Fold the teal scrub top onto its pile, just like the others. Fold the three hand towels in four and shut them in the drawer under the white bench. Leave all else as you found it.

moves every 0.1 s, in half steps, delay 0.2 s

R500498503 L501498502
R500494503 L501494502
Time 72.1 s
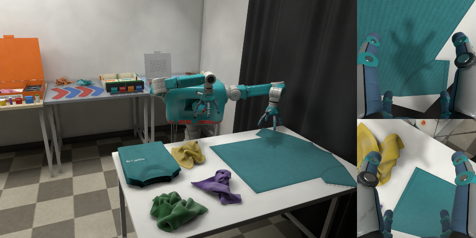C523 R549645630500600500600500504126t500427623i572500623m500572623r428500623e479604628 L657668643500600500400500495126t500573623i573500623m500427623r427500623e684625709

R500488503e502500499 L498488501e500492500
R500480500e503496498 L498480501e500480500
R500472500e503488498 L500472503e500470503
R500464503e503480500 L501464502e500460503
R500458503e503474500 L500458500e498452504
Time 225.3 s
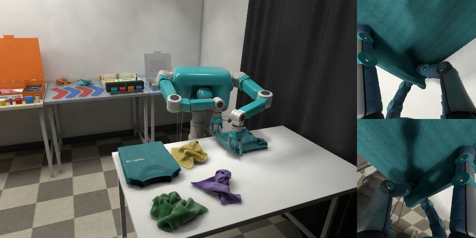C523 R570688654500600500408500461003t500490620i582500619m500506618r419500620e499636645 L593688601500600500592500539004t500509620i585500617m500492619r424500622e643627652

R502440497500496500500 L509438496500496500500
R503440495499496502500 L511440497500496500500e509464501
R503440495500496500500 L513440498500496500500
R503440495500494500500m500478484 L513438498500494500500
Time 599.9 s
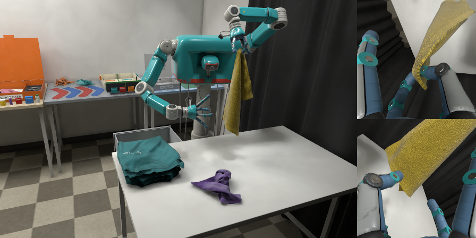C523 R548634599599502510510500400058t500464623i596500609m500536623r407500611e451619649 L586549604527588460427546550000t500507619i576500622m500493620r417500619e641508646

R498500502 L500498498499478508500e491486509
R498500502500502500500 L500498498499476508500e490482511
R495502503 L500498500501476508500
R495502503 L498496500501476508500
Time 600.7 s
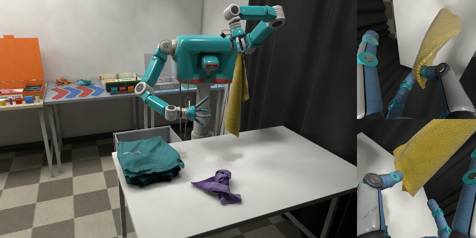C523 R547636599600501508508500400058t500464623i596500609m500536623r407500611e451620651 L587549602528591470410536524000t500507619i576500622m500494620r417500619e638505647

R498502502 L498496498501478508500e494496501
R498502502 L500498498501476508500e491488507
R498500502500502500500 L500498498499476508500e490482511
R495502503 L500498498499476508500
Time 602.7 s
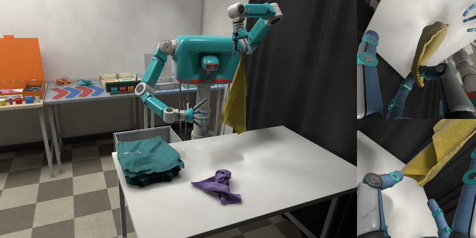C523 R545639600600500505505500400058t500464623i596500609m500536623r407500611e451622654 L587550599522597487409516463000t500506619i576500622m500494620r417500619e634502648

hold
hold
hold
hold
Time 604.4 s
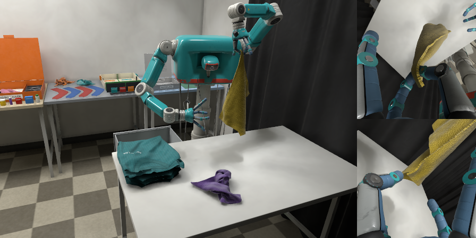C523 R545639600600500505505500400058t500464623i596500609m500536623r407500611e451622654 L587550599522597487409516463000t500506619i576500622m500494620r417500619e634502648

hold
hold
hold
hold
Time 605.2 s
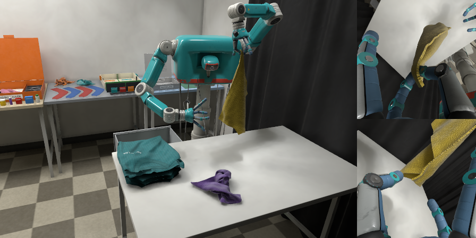C523 R545639600600500505505500400058t500464623i596500609m500536623r407500611e451622654 L587550599522597487409516463000t500506619i576500622m500494620r417500619e634502648

hold
hold
hold
hold
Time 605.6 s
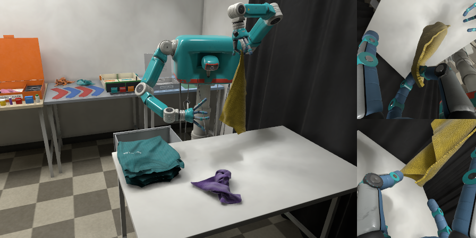C523 R545639600600500505505500400058t500464623i596500609m500536623r407500611e451622654 L587550599522597487409516463000t500506619i576500622m500494620r417500619e634502648

hold
hold
hold
hold
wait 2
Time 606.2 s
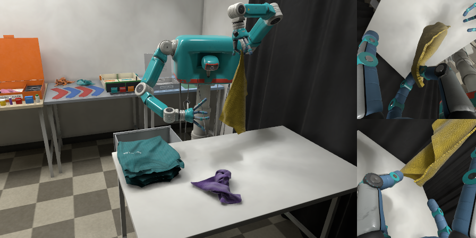C523 R545639600600500505505500400058t500464623i596500609m500536623r407500611e451622654 L587550599522597487409516463000t500506619i576500622m500494620r417500619e634502648

hold
hold
hold
hold
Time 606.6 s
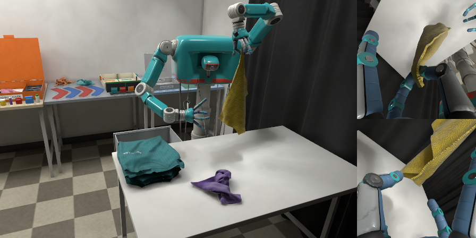C523 R545639600600500505505500400058t500464623i596500609m500536623r407500611e451622654 L587550599522597487409516463000t500506619i576500622m500494620r417500619e634502648

hold
hold
hold
hold
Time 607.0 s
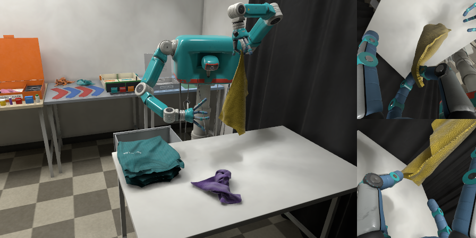C523 R545639600600500505505500400058t500464623i596500609m500536623r407500611e451622654 L587550599522597487409516463000t500506619i576500622m500494620r417500619e634502648

hold
hold
Rt500501500m500499500
R503498505498502500500
R509498509500504500500
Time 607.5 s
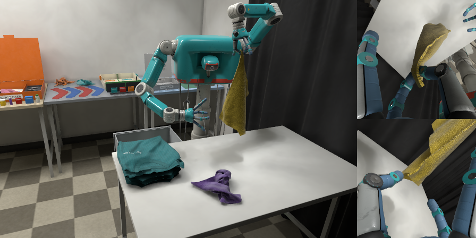C523 R545639600600500505505500400058t500464623i596500609m500536623r407500611e451622654 L587550599522597487409516463000t500506619i576500622m500494620r417500619e634502648

R514498512500508500500
R520498515500510502500
R525500520500512502500
R529500521500516502500
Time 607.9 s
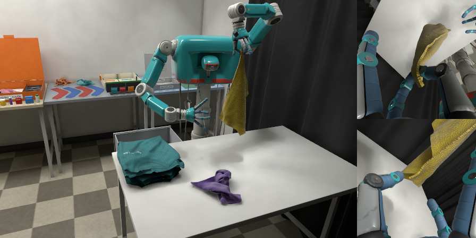C523 R548639602600501500500500400056t500465623i596500609m500535623r407500611e451623657 L587550599522597487409516463000t500506619i576500622m500494620r417500619e634502648

R531498521500518502500
R532498519500518502500
R530498517502518502500
R528498512502516502500
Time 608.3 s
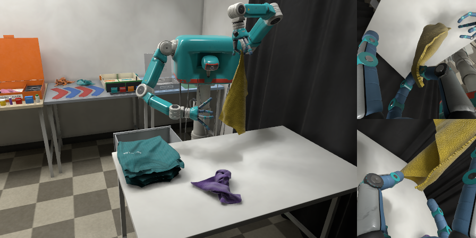C523 R555640606599502488488500401056t500465623i596500609m500535623r407500611e451626662 L587550599522597487409516463000t500506619i576500622m500494620r417500619e634502648

R532500503500512502500
R531500493500508502500
R531500484500504502500 L500498502
R525498480500504502500
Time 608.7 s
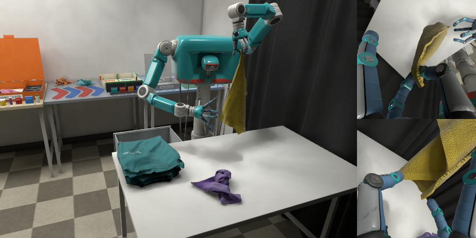C523 R561640606598504479479500402056t500465623i596500609m500535623r407500611e454627663 L587550600523597487409516463000t500506619i576500622m500494620r417500619e634502648

R521498479
R519498483
R512498486500502502500e511494481
R508496489e504494484
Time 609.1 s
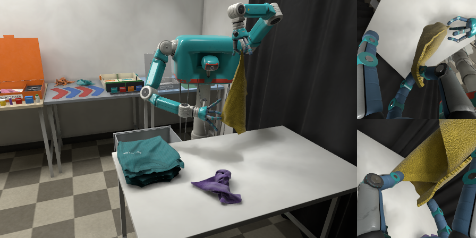C523 R566641601597505477477500403056t500465623i596500609m500535623r407500611e459628659 L587550600522597487409516463000t500506619i576500622m500494620r417500619e634502648

R503498494e503498492
Re502500498
hold
hold
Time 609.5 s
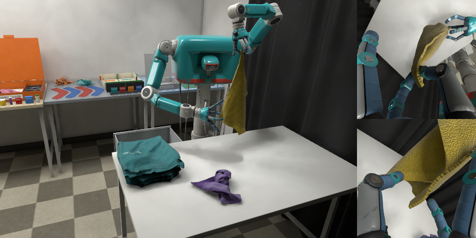C523 R567641600597505476476499403056t500465623i596500609m500535623r407500611e460627657 L587550599522597487409516463000t500506619i576500622m500494620r417500619e634502648

hold
hold
hold
hold
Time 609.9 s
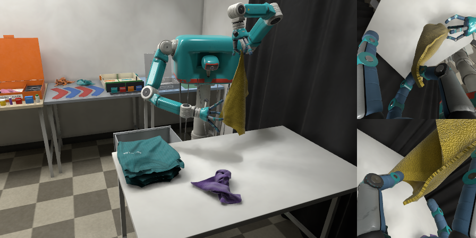C523 R567641600597505476476499403056t500465623i596500609m500535623r407500611e460627657 L587550599522597487409516463000t500506619i576500622m500494620r417500619e634502648

hold
hold
hold
R502500500t500502500m500498500
R504502501t500507498i499500501m500491498r498500498
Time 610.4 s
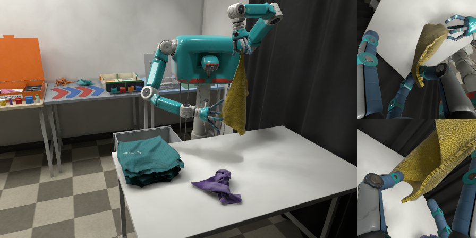C523 R567641600597505476476499403056t500465623i596500609m500535623r407500611e460627657 L587550599522597487409516463000t500506619i576500622m500494620r417500619e634502648

R506504501t500504500i500500499m500497500r497500497
R506504501t500505500m500495500
R506504499t500503501m500497501
R504504499t500504500m500496500
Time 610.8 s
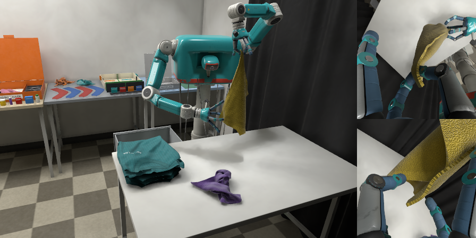C523 R568642600597505476476499403046t500470623i594500610m500530623r408500612e461627657 L587550600522597487409516463000t500506619i576500622m500494620r417500619e634502648

R504500501t500503499m500496499
Rt500510496i501500499m500486495r498500498
Rt500503499i503500497m500496499r496500497
Rt500507498i502500499m500490497r498500498
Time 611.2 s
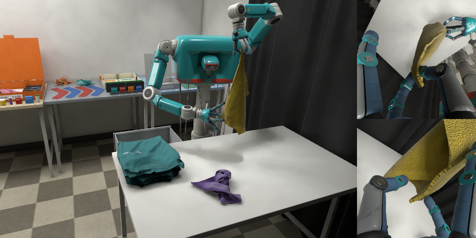C523 R569643599597505476476499403035t500476622i593500612m500524622r408500612e463628657 L587550599522597487409516463000t500506619i576500622m500494620r417500619e634502648

Rt500496502i504500496m500503502r495500496
Rt500505498i502500498m500492497r498500498
Rt500498502i503500497m500504503r496500496
Rt500504499i501500500m500495498r498500498
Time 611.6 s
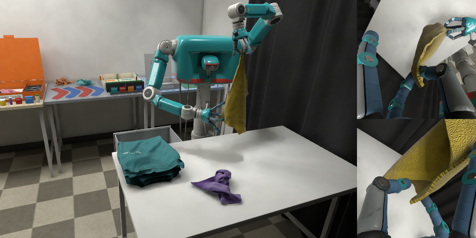C523 R569643599597505476476499403024t500480621i594500610m500517620r407500611e463628657 L587550600522597487409516463000t500506619i576500622m500494620r417500619e634502648

Rt500497502i502500499m500506503r497500497
Rt500502500i499500501m500496499r497500498
Rt500500501i500500499m500502502r496500497
Rt500504499i499500500m500494498r497500497
Rt500511495i496500503m500484492r501500501
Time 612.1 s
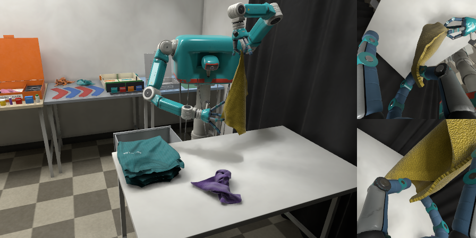C523 R569643599597505476476499403023t500481622i595500610m500517622r406500610e463628657 L587550600522597487409516463000t500506619i576500622m500494620r417500619e634502648

Rt500501500i501500499m500499500r499500499
Rt500506498i500500501m500492497r499500499
Rt500495503i503500498m500507504r497500497
Rt500505498i499500501m500493497r499500499
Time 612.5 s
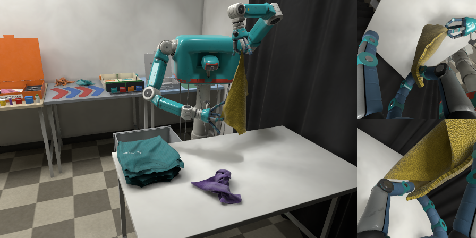C523 R569643599597505476476499403011t500486620i594500610m500510619r407500611e463628657 L587550600522597487409516463000t500506619i576500622m500494620r417500619e634502648

Rt500497503i501500499m500506504r497500497
Rt500502499i499500500m500497499r498500498
Rt500498503i502500498m500504504r497500497
Rt500504498i501500500m500495498
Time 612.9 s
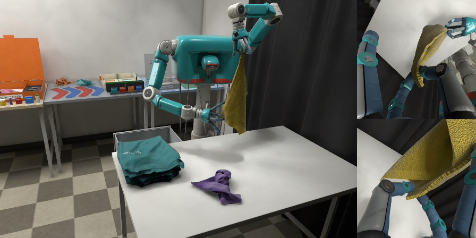C523 R569643599597505476476499403012t500486622i595500609m500511621r407500611e463628657 L587550600522597487409516463000t500506619i576500622m500494620r417500619e634502648

Rt500512494i498500502m500484491r499500499
Rt500501500i500500501m500499500r496500497
Rt500505498i498500502m500493496r498500498
Rt500511494i498500502m500484490r501500500
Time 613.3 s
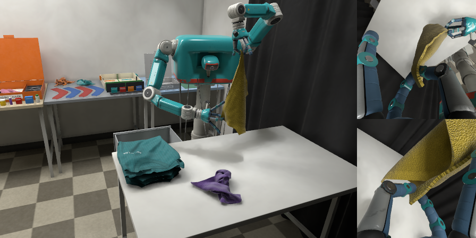C523 R569643599597505476476499403003t500491620i594500611m500507619r408500612e463628657 L587550600522597487409516463000t500506619i576500622m500494620r417500619e634502648

Rt500514491i495500504m500480485r504500503
Rt500517489i494500505m500476481r504500503
Rt500517488i494500504m500475480r503500502
Ri495500504r502500501
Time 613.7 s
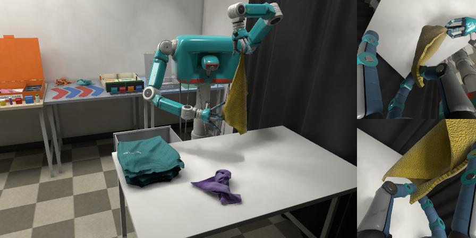C523 R569643599597505476476499403001t500492620i591500613m500506620r413500616e463628657 L587550600522597487409516463000t500506619i576500622m500494620r417500619e634502648

Ri495500503
Ri495500503
hold
Ri496500502r497500498
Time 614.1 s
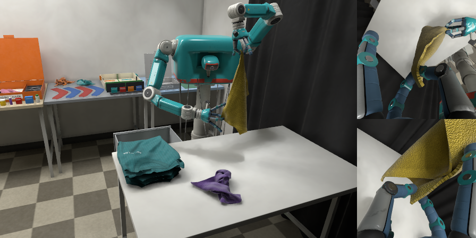C523 R569643599597505476476499403001t500492620i584500618m500507620r418500620e463628657 L587550600522597487409516463000t500506619i576500622m500494620r417500619e634502648

Ri496500502
Ri496500502
Ri496500502
Ri496500502
hold
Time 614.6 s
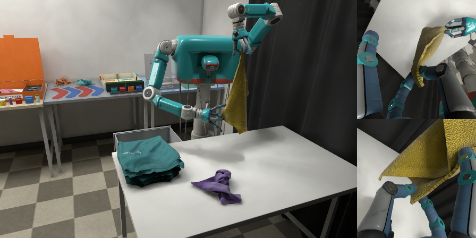C523 R569643599597505476476499403001t500492620i577500621m500507620r418500620e463628657 L587550600522597487409516463000t500506619i576500622m500494620r417500619e634502648

Ri497500501
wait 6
R496494501500500502500 L507496505502504500500
R494490499499498508500 L517498511502508500500
R494484499498496514500 L528498514502512500500
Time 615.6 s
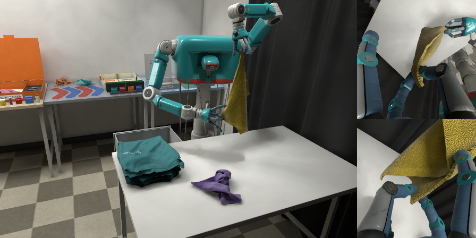C523 R568642599597507476476499403001t500492620i575500622m500507620r418500619e462627657 L588550600522597488408517465000t500506619i576500622m500494620r417500619e634502648

R492480499497496518500 L536500517502518500500
R488476500497494522500 L543500521504522501500
R488474500496492524500 L549502526504524501500
R488472500496492526500 L551504526504526501500e557502525
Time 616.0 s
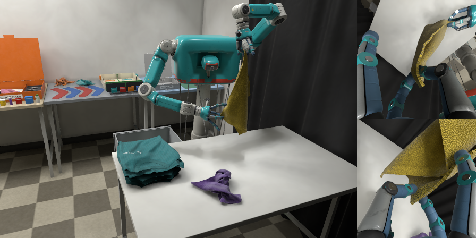C523 R567638599596520480480494402001t500492620i575500622m500507620r418500619e453615643 L596551604520597487404517479000t500506619i576500622m500494620r417500619e643502651

R488472500498494526500 L551506526506526501500
R484472500498494526500 L549508525506526501500
R484472500496494528500 L548512527506528501500
R486472500496492528500 L546514527504526501500
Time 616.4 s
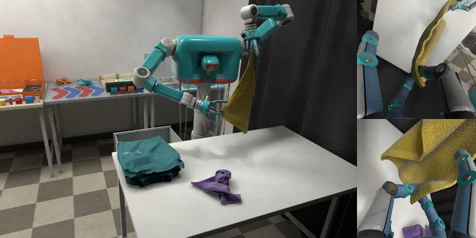C523 R564634598592535483486489402001t500492620i575500622m500506620r418500619e452582619 L605553608517598486402517496000t500506619i576500622m500494620r417500619e656504656

R490472500496492528500 L545518527504526501500
R491474503496492528500 L543520527504526501500
R491474503496494528500 L545522527506526501500
R491476505496494526500 L543524527506526501500
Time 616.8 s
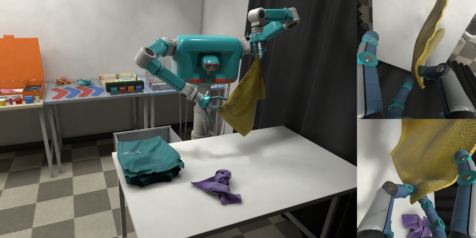C523 R562629598584552486493484402001t500492620i575500622m500506620r418500619e461555610 L615557613514598486403516516000t500506619i576500622m500494620r417500619e667508662

R493476505496494526500 L540528528504526501500
R495478507498492526500 L536530528504524501500
R495480505496494526500 L536532528504524501500
R497482508496494524500e568424516 L535534525504524501500
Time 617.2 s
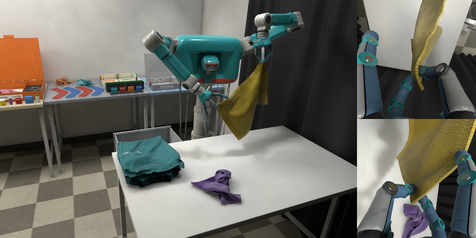C523 R560624599574566488501481402001t500492620i575500622m500506619r417500619e473535610 L624563619511599487407515535000t500506620i576500622m500494620r417500619e676513668

R499482508496494524500e569430523 L533536525504524501500
R499484508496494524500e565440524 L531538525504522501500e527518532
R497486510497496522500e561448525 L528538526504522501500
R497486510497496522500e557454527 L526538526504522501500
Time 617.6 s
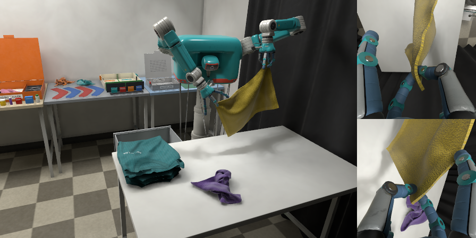C523 R559622600562578489509480402001t500492620i575500622m500506619r417500619e487520614 L631572624508599488415513551000t500506620i576500622m500494620r417500619e683518675

R497490510497494522500e554462528 L525542524504522501500
R501490508497494522500 L525542524504522501500
R500490510497496520500 L525542524504520501500
R500492512497496520500 L523544524504520503500
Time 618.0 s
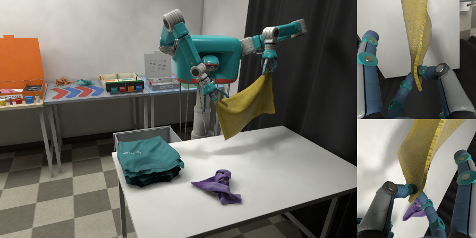C523 R559620602549587489516479403001t500492620i575500622m500506619r417500619e498511620 L636581629506599490425511565000t500506619i576500622m500494620r417500619e688522681

R500494512497494520500 L521544523504520501500
R502492512497494520500 L519544523504520501500
R504492513499496520500e532488519 L519546521502520500500m500525480
R504494513499496518500e526494514 L517546521502520500500
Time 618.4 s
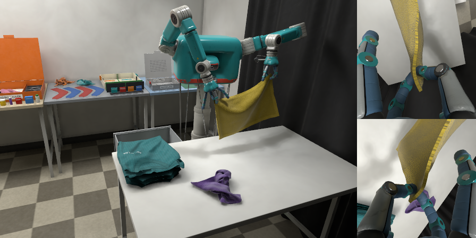C523 R559619604534593489523480405001t500492620i575500622m500506619r417500619e507507626 L642593634504600492437508577000t500506619i576500622m500494620r417500619e691527686

R504494513497496518500e524496514 L517546521502518500500
R504496513497494518500 L515546522504518501500m500525479
R506494513497494518500 L515546522504518501500
R506494515497496520500 L513548520504520501500
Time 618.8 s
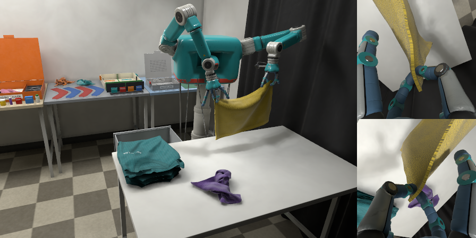C523 R559619606523597489528482406001t500492620i575500622m500506619r417500619e512505629 L645602638503600494446507584000t500506620i576500622m500494620r417500619e694531690

R506494515497496518500e523502511 L513548520502520500500
R506496513498496516500e516506504 L513542520502516500500
R506496511498496514500 L510536516502514500500
R505498509498498512500 L506526511502510500500
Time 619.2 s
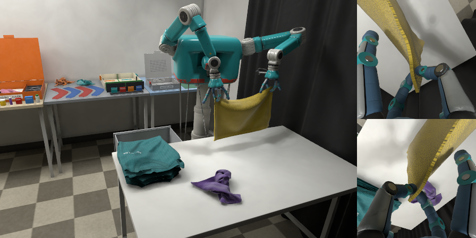C523 R560618609511599487533484407001t500492620i575500622m500506619r417500619e517505632 L648613642502600496459504591000t500506620i576500622m500494620r417500619e695534692

R503498507499498508500 L505518509502506500500
L501508506500504500500
hold
hold
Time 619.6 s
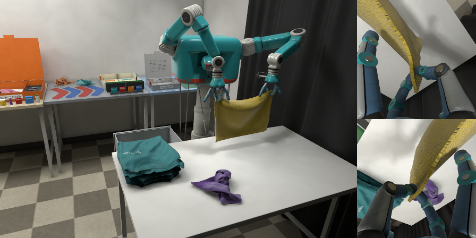C523 R561618610505599487536486408001t500492620i575500622m500506619r417500619e520506633 L649618644501600497464504593000t500506619i576500622m500494620r417500619e695536692

hold
hold
E514513
E540536
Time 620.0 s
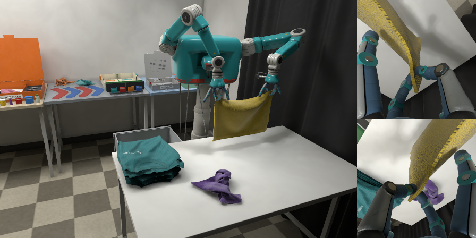C523 R561618610505599487536486408001t500492620i575500622m500506619r417500619e520506633 L649618644501600497464504593000t500506619i576500622m500494620r417500619e695536692

E567561
E581573
R501496502 E572566
hold
